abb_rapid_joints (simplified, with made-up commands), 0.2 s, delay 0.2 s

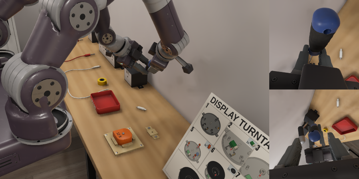R joints -4 35 16 98 -91 -42 -15, 539 -8 1132, 32 69 -64, -73 -25 -64, 62. L joints -8 48 4 115 -12 -32 -59, 572 91 1056, 68 -21 -70, -73 -25 -64, 27. Torso joints 866. Base. Camera -80 -723 1589, 51 69 -52, 81 -58 1
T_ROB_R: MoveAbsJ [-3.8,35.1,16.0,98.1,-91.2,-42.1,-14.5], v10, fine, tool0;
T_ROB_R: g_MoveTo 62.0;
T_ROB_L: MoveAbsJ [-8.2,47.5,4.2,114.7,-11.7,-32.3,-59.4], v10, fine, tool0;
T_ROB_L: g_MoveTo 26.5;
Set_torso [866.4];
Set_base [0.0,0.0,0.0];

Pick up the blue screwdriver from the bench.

T_ROB_R: MoveAbsJ [-5.3,37.1,16.6,96.3,-88.4,-41.9,-16.1], v60, fine, tool0;
T_ROB_L: MoveAbsJ [-8.2,47.6,4.2,114.7,-11.9,-32.4,-59.2], v10, fine, tool0;
T_ROB_L: g_MoveTo 16.5;
Set_base [-0.1,0.1,0.0];
